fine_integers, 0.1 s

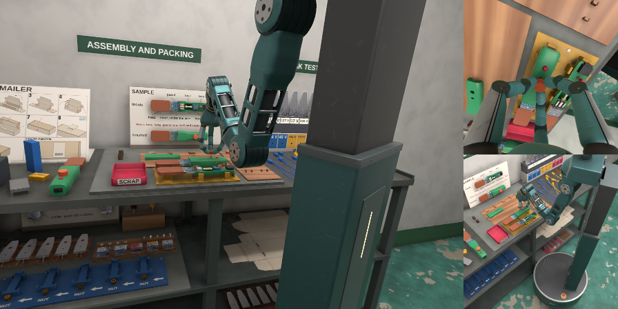R 426 -122 94, 1 0 -100, -82 58 0, 15, tips 0 -16 151, 13 8 151, -14 8 151. Base. Camera -313 537 357, 67 -70 -27, -70 -71 8
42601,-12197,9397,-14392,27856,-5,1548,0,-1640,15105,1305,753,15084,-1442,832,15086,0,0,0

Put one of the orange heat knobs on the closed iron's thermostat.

42585,-12249,9140,-14386,27860,0,46,0,397,13960,-1100,-649,13383,1061,-769,13284,0,0,-1
